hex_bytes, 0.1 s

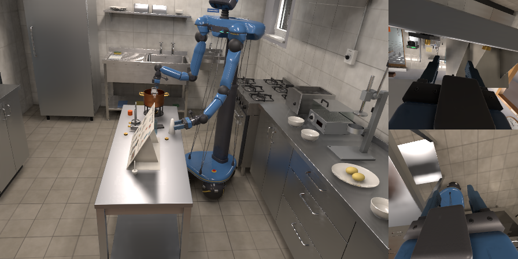R -296 879 2686, -8 100 -1, -13 0 99, 66. L -79 905 1983, -94 20 -27, 28 0 -96, 64. Base. Camera 962, 3 42 91, 100 -7 0

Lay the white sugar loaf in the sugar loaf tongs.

8008008008008008004B480080182A800800800508800800800
